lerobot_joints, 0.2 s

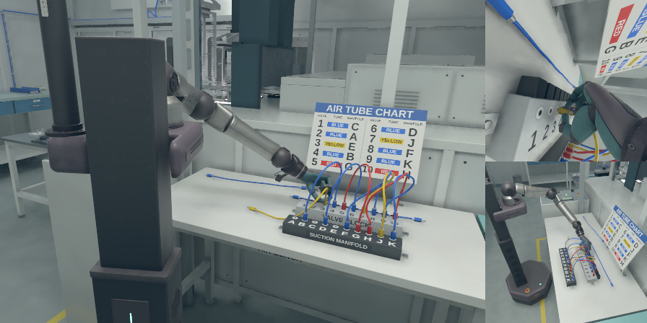R joints 7 106 -61 63 7 18 37, 427 -500 55, -57 -45 -69, 61 -80 1, 3, tips 16 33 107, 19 56 107, 6 45 63, -10 43 56, -22 42 51. Torso joints 882. Base. Camera -751 -289 554, 95 8 -29, 9 -100 2
{"j1.pos": 7.0, "j2.pos": 106.3, "j3.pos": -60.6, "j4.pos": 63.3, "j5.pos": 6.9, "j6.pos": 17.5, "j7.pos": 37.5, "grip.pos": 3, "thumb_x.pos": 16.2, "thumb_y.pos": 33.1, "thumb_z.pos": 107.3, "index_x.pos": 19.0, "index_y.pos": 56.1, "index_z.pos": 106.9, "middle_x.pos": 6.2, "middle_y.pos": 45.1, "middle_z.pos": 62.9, "ring_x.pos": -9.9, "ring_y.pos": 42.9, "ring_z.pos": 56.2, "little_x.pos": -21.7, "little_y.pos": 41.5, "little_z.pos": 51.0, "t1.pos": 881.5, "forward.pos": 0.0, "left.pos": 0.0, "turn_left.pos": 0.0}

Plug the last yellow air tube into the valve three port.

{"j1.pos": 6.7, "j2.pos": 108.9, "j3.pos": -62.2, "j4.pos": 60.2, "j5.pos": 6.5, "j6.pos": 21.1, "j7.pos": 38.6, "grip.pos": 0, "thumb_x.pos": 21.2, "thumb_y.pos": 57.1, "thumb_z.pos": 91.3, "index_x.pos": 23.9, "index_y.pos": 35.1, "index_z.pos": 89.9, "middle_x.pos": 6.2, "middle_y.pos": 45.2, "middle_z.pos": 62.9, "ring_x.pos": -10.1, "ring_y.pos": 42.8, "ring_z.pos": 55.9, "little_x.pos": -21.1, "little_y.pos": 41.1, "little_z.pos": 51.4, "t1.pos": 880.8, "forward.pos": 0.1, "left.pos": -0.1, "turn_left.pos": 0.0}
